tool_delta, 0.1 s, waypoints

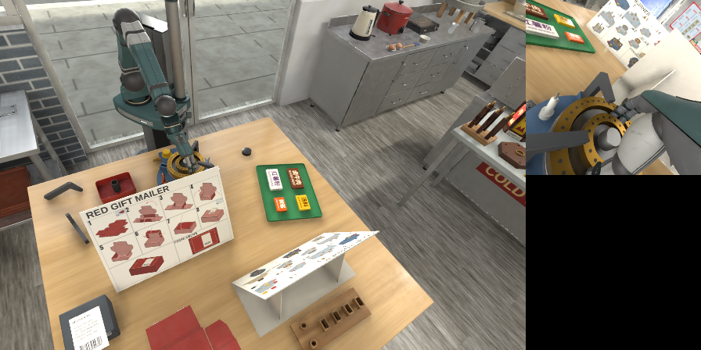R -191 901 793, -1 100 0, 56 1 -83, 76, tips 15 2 125, 24 92 126, 6 92 125. Base. Camera 1007, 10 76 64, 99 -13 0

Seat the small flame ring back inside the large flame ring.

R500500501499500500486t501505501i500498501m500498500 B500500500
